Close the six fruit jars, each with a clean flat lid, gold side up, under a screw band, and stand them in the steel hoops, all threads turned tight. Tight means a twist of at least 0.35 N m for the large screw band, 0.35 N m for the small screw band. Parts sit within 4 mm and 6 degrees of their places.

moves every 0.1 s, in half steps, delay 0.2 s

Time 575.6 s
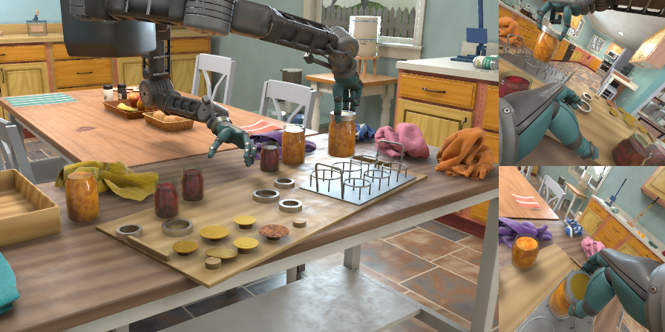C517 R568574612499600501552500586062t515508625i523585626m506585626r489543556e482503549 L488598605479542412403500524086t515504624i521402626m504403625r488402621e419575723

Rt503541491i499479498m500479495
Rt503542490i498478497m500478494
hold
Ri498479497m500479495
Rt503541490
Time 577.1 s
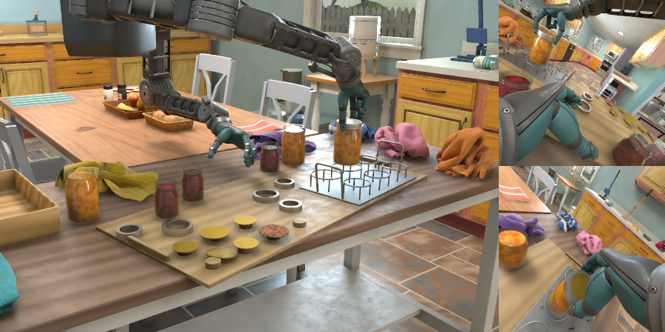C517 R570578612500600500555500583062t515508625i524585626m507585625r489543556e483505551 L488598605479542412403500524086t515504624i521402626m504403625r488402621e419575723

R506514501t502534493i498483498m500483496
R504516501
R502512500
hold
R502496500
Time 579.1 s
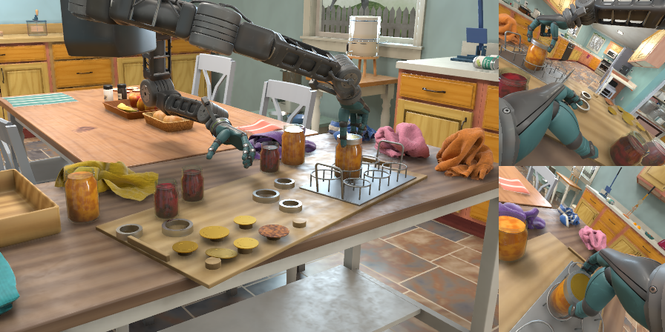C517 R571589613500600500555500583063t515507625i524585625m507585625r489543556e483513555 L485599601475541412404500527080t515499625i521404626m504404625r488404621e421575722

Rt500491499i500509500m500509500r500499502 L451514440492518503500t500506499i500500499m500501500
Rt500491500i500511500m500510500r500499505 L466510458494514503500i500499499
Rt500495500i500505500m499505500r501497506 L483506480
R500496502t500500501r501498506
R498476500t500502500i500498500r500499505e503478492
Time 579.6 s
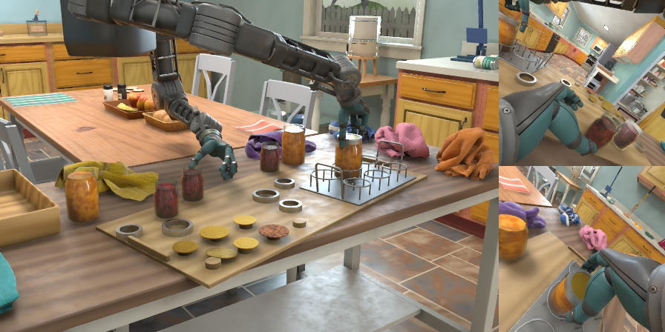C517 R571590613500600500555500583084t515497624i524596626m506595625r490540561e483513555 L474601588462534414408500540079t515500624i521406625m504406625r488405621e430576718

R497454494
R484446470500496500500r500500502
R466454444500492500500
R448482418500488500500e456488417
R440510403500484502500e446502419
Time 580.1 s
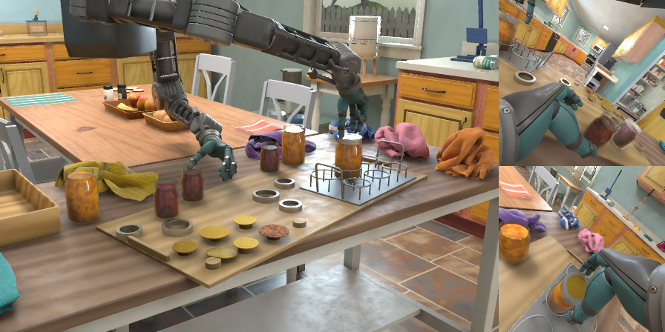C517 R566579604501600499552500585081t515499624i524594626m506595625r490540566e480506545 L474601588462534414408499540079t515500624i521406625m504406625r488405621e429577718

R435524396500482502500e443510423
R437524396502480500500e440512430
R435524396502480502500e439514438
R437522396500482502500e440512446
R437522396500482500500e443508451 L500500500
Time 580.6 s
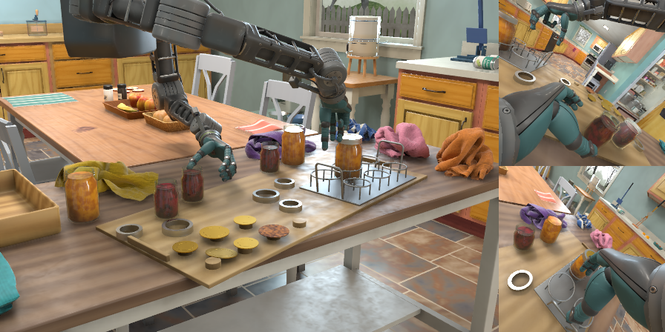C517 R550584579500600500538500592081t515499624i524594626m506595625r490540566e465508525 L474601588462534414408499540079t515500624i521406625m504406625r488405621e429577718

R437522396500482500500
R435524396500482502500
R437524398500482502500
R437524396498480500500e454504474
R437522396498480500500e459498477
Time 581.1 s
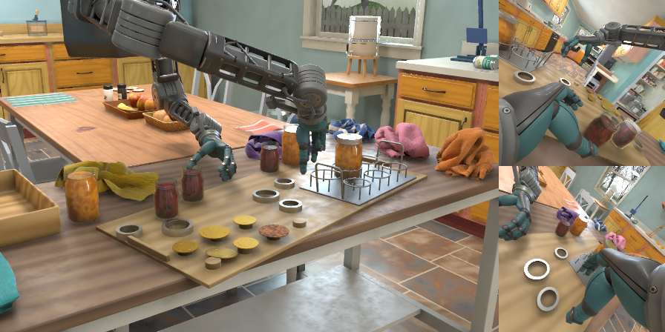C517 R531591548500600500520500598081t515499624i524594626m506595625r490540566e449511514 L474601588462534414408500540079t515500624i521406625m504406625r488405621e429577718

R437522396500482500500e463500481
R437522398500482500500e472502486
R439524395500482502500
R439524395500482502500
R439524397498482500500
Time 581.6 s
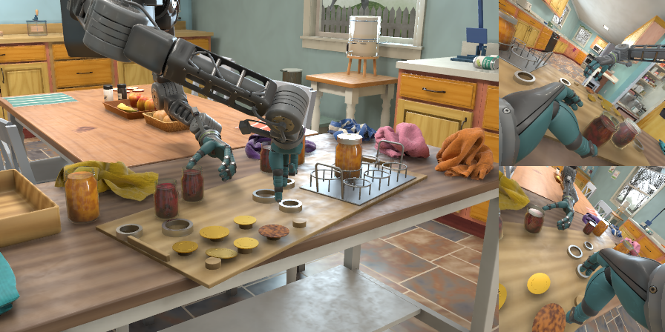C517 R514597519500600501502499600081t515499624i524594626m506595625r490540566e439511509 L474601588462534414408499540079t515500624i521406625m504406625r488405621e429577718

R440524403498482500500
R456528427500486500500
R476528457500490500500
R489520481498494500500
hold
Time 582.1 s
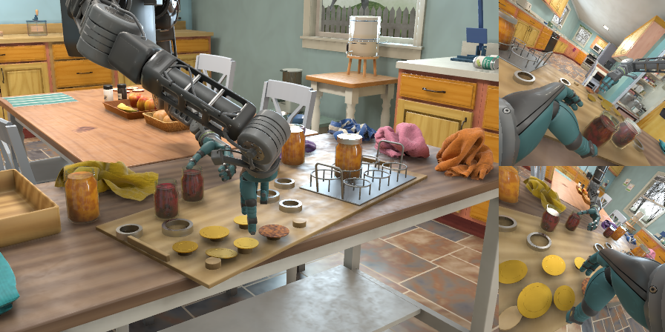C517 R502604500500600501490499600081t515499624i524594626m506595625r490540566e438515510 L474601588462534414408500540079t515500624i521406625m504406625r488405621e429577718

hold
hold
R500510500t500505500i500496500m500495500
R498520500502500500500
R498524500t500505500i500496500m500495500
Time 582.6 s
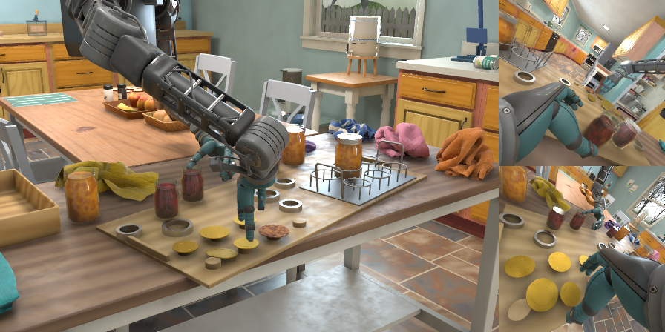C517 R502606500500600500489500599076t515501624i524592626m506592625r490540566e439516510 L474601588462534414408500540079t515500624i521406625m504406625r488405621e429577718

R498526500502500500500t500504500i500499500m500498500e517512510
R500526500502500500500t500514500i499494500m500493499r500501498e520512511
R500524500502500500500t500505500i500498500m500498500r500501500
R498524500t500497500m500501500r500500501
R500520500
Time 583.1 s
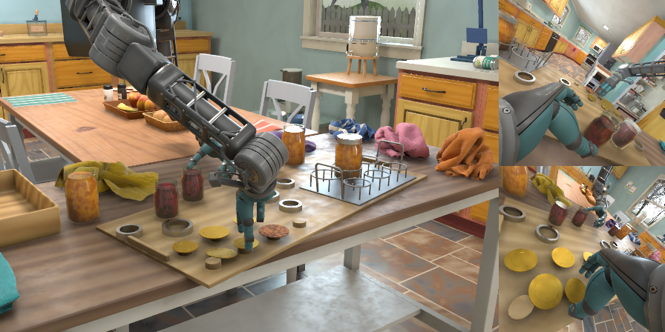C517 R501612500500600502489498599059t515512624i523587626m506585625r490541564e443520513 L474601588462535414408500540079t515500624i521406625m504406625r488405621e429577718

R502512500
hold
hold
R500496500t500506500i500495500m500494500
R500492500t500501500i499500500m500499500
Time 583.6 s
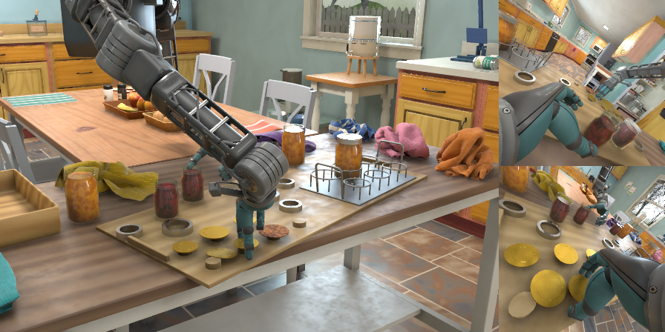C517 R501615500500600502489498599068t515505624i524588626m506588625r490540566e444522515 L474601588462534414408500540079t515500624i521406625m504406625r488405621e429577718

R500492500t500503500i500499500m500499500r500500499
Rt500504500i500496500m500495500r500501500
Rt500504500i500491500m500495500r500500501
Rt500504500i500496500m500495500r500500501
Rt500504500i500495500m500495500
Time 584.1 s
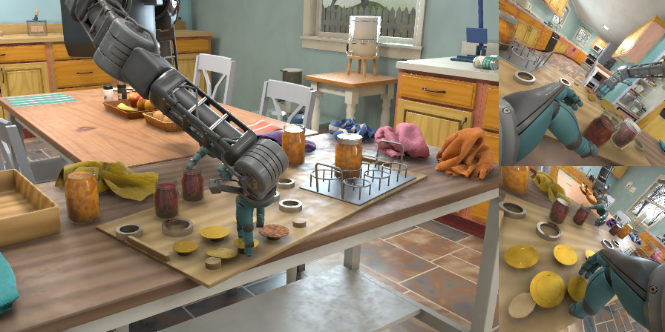C517 R501614500500600502489498599056t515511625i524582626m506582625r490541566e444521514 L474601588462534414408500540079t515500624i521406625m504406625r488405621e429577718

Rt500504500
Rt500501500i500499500m500499500
Rt500502500i500498500m500499500r500500498
Rt500503500r500500497
R500498500
R500486500i500497500m500499500r500500498
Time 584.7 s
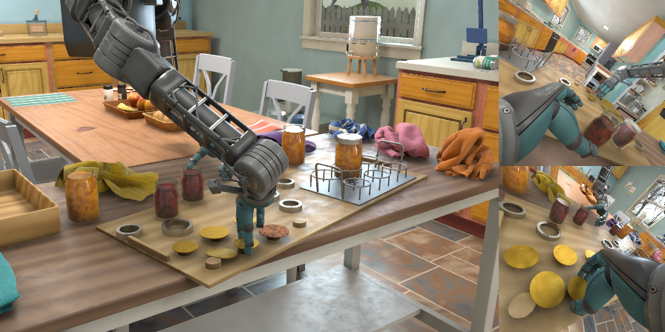C517 R501614500500600502489498599048t515515625i524577626m506577625r490540565e444521514 L474601588462534414408500540079t515500624i521406625m504406625r488405621e429577718

R498470502t500503500m500498500
R487452524
R474442548
R460448574502500502500t500502500
R453458595
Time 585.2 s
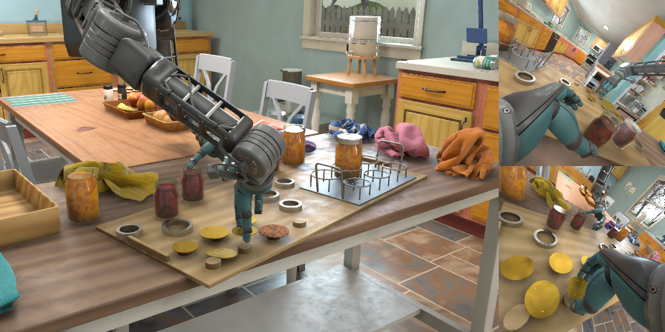C517 R499605505500600502489498599047t515515625i524577626m506576625r490540563e434513508 L474601588462534414408500540079t515500624i521406625m504406625r488405621e430577718

R448464608m501500500r500500501
R447464610
R445464611
R445464611i500499500r500500501
R445464611m499500500
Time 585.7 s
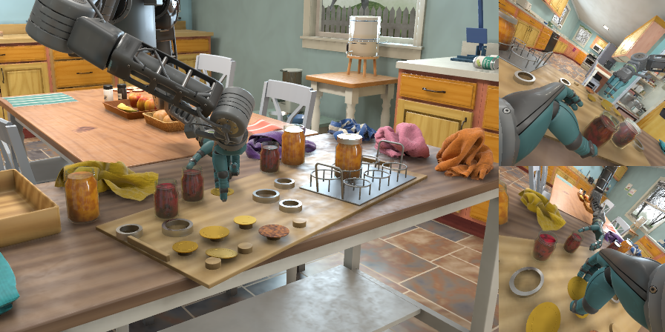C517 R485594532500600502489498599047t515514625i524576626m507576625r490540564e414504502 L474601588462534414408500540079t515500624i521406625m504406625r488405621e430577718

R447464610
R446464608
R448466604
R457482585
R470500559
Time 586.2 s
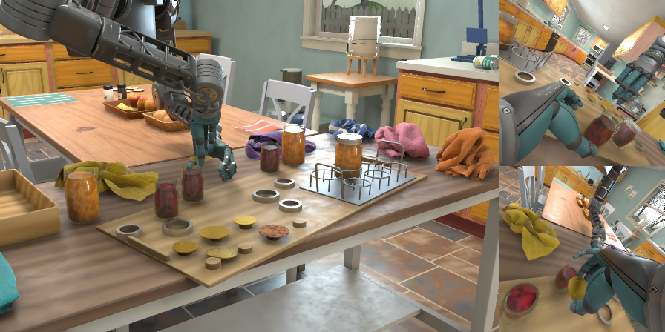C517 R471584562500600502489498599047t515515625i524577626m506577626r490540564e404500502 L474601588462534414408500540079t515500624i521406625m504406625r488405621e430577718

R484506530
hold
hold
hold
hold
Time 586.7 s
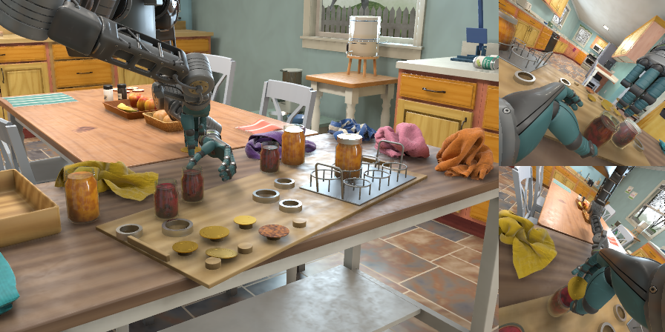C517 R467584570500600503489497599047t515515625i524577626m506577626r490540564e404500502 L474601588462534414408500540079t515500624i521406625m504406625r488405621e429577718

hold
hold
R500502500
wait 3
R500518502
R503536504
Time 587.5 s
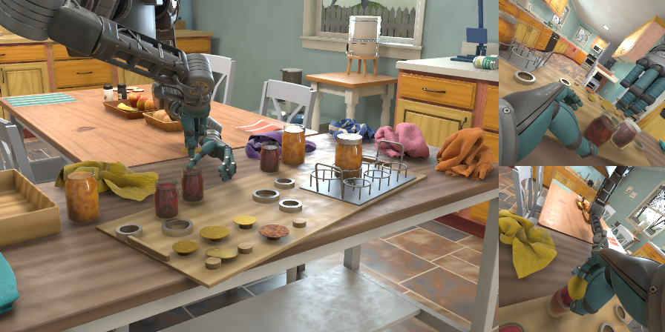C517 R467584570500600503489497599047t515515625i524577626m506577626r490540564e404500502 L474601588462534414408500540079t515500624i521406625m504406625r488405621e429577718

R503546504
R502544502
R500534500498500500500
R500522500
R500510498
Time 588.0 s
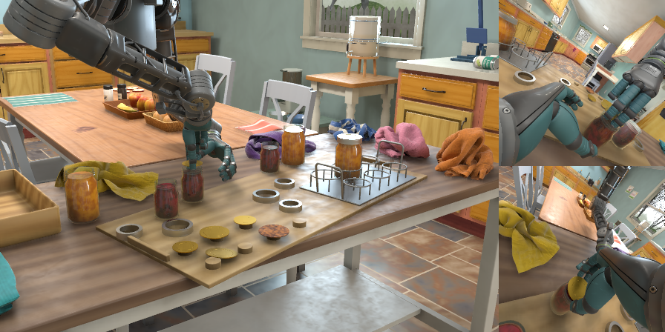C517 R467595571500600503489497599047t515515625i524577626m506577626r490540564e409504502 L474601588462535414408500540079t515500624i521406625m504406625r488405621e429577718

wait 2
Rt500501500i500499500
Rt500499500i500499500
Rt500498500i500502500m500502500
Rt500495500i500505500m500505500
Rt500490500i500513500m500511500
Rt500492500i500510500r500500501
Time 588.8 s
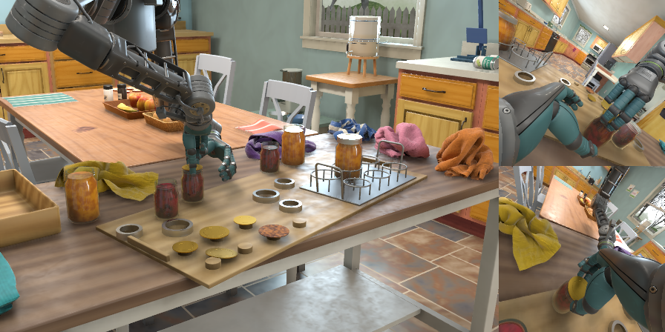C517 R467596570500600502489498599050t515513625i524578626m506578626r490540564e409504502 L474601588462534414408500540079t515500624i521406625m504406625r488405621e429577718

Ri500505499
Rt500499499r500500501
Rr500500501
hold
R500490500
R502470500
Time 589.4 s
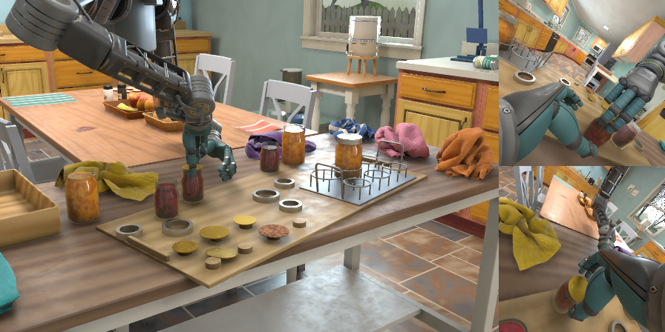C517 R467596570500600502489498599068t515505624i524588625m506588625r490540566e409504502 L474601588462534414408500540079t515500624i521406625m504406625r488405621e429577718

R525464494
R567476485500502500500
R600494478500506500500
R612508475500508500500
R612516475498508500500
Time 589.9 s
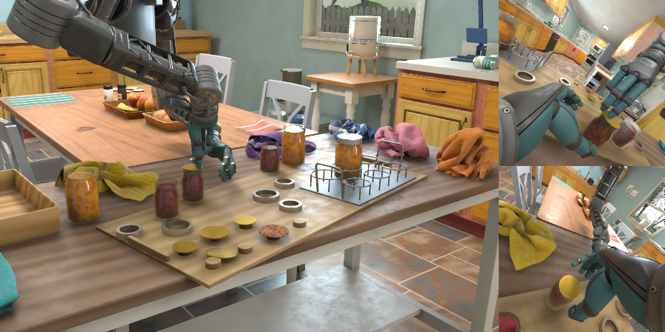C517 R480590567500600502491498600068t514505624i524588625m506588625r490540566e415506503 L474601588463535414408500540079t515500624i521406625m504406625r488405621e429577718

R612518475498510498500e579524519
R614518474498510498500
R615518472498510498500
R610526475498508498500
R602536476498510498500
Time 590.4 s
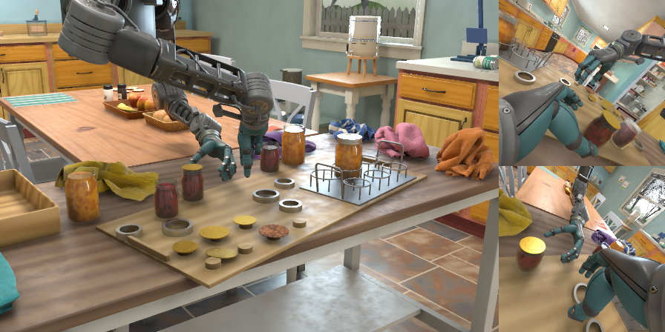C517 R510595560500600501500499600068t514505624i524588625m506588625r490540566e436514509 L474601588463534414408500540079t515500624i521406625m504406625r488405621e429577718

R578544481498508498500
R545546488498506500500e543520530
R517538494498504500500
R504518497
hold
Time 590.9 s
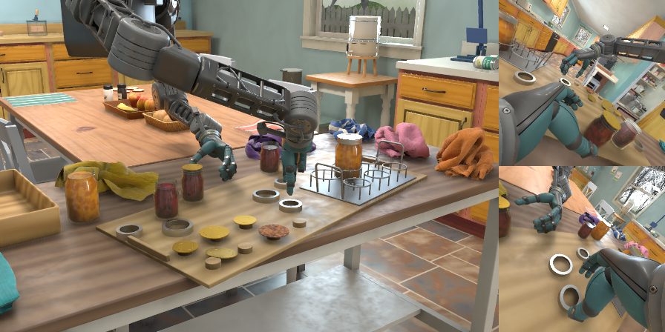C517 R527605556499600501506499600068t514505624i524588625m506588625r490540566e451521518 L474601588463535414408500540079t515500624i521406625m504406625r488405621e429577718

hold
R500522500 L493506481
R498542502 L482514460
R498542500 L474520443
R500530500 L471524437500502498500
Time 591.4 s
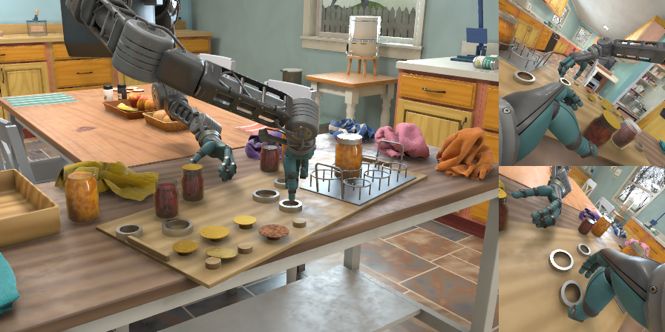C517 R528609556499600500506500600068t514505624i524588625m506588625r490540566e451523519 L473602585463534414408500540079t515500624i521406625m504406625r488405621e429577714

R500516500 L479520446
L487512465500500500500
R500500500 L492506485
L495502497
hold
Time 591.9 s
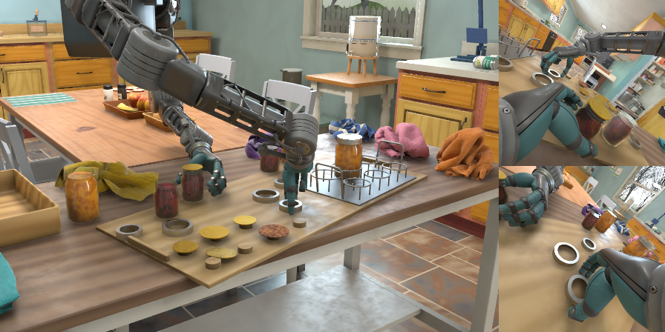C517 R527615556500600500506500600068t514505624i524588625m506588625r490540566e452525521 L467607572462534414408500540079t515500624i521406625m504406625r488405621e428578704

hold
Rt501508500i499493500m500494500 Lt500494500i500506500m500506500r500507500
Rt501506500i499497500m500498499 Lt500488500i500512500m500512500r500513500
Rt501519499i499491500m500491499r500500498 Lt500488500i500512500m500512500r500513500
Rt500505500i500495500m501495500r500500501 Lt500489500i500512500m500512500r500512500
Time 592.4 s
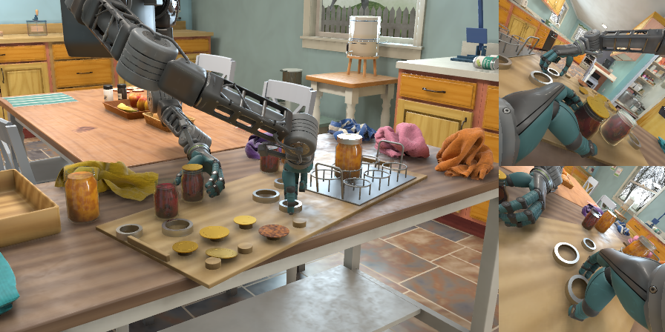C517 R527615556500600500506500600058t515511624i523584625m506584625r490540566e452525521 L467607572462534414408500540062t515492624i521415625m504415625r488415621e427578704

Rt500499500i500499500r500500501 Lt500490500i500505500m500505500r500505500
Rt501514498i500493499m500494499r500500499 Lt500495500m500502500r500504500
Rt502532493i499485498m499487497r500500497 Lt501477496i499512498m500505498
Rt504545485i498479496m499481494 Lt503461490i499521496m500511497r500505500
Rt504541487r500500497 Lt504457487i499524495m500512497r500506499
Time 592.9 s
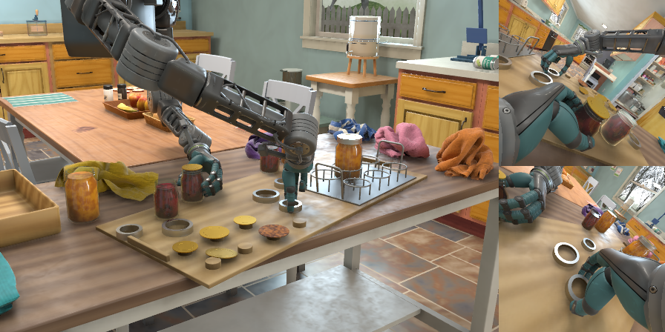C517 R527615556500600500506500600049t515516624i524581625m506580625r490540564e452525521 L467607572462534414408500540052t515487625i521420625m504420625r488422621e427578704

Rt504538488m500481495r500500497 Lt504456485i499527494m500515496
Rt503534490i499481497m500483496r500500497
Rt502528493i499484498m500486497r500500497 Lt503456486i500527494r501506499
R502498502t502522495i499488499m500489498r500501497 Lt502458487i500526495m501514497
R500486502t501518497i499490499m500492498r500501497 Lt501461488i500524495m501513497r501505500
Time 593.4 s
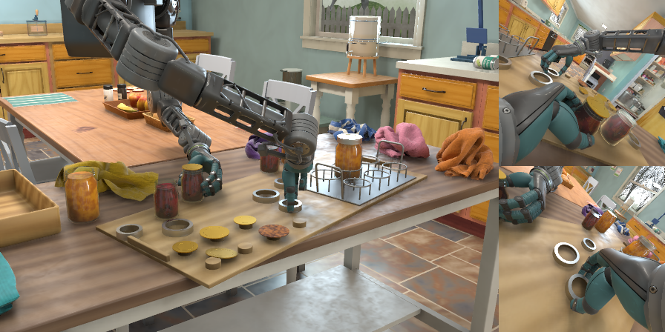C517 R527615556500600500506500600049t515517624i524581625m506580625r490540559e452525521 L467607572462534414408500540051t516487624i521421625m504421625r487423621e427578704

R498470500500498500500t501515498i499491500m500493499 Lt501465491i499520496m500511498r500504500
R482452502500482500500t501514498i499492500r500501498 Lt501469493i499518497m500510498
R463442507500460500500t501515498 Lt501471494i499517497m500509498
R439450514500434500500t501521496i499489499m500491498r500501499e494472487 Lt500473495i500516498
R422460517500416500500t502526494i499486498m500488497r500501500e499474490 Lt500473495i500515498m500509499r500503500
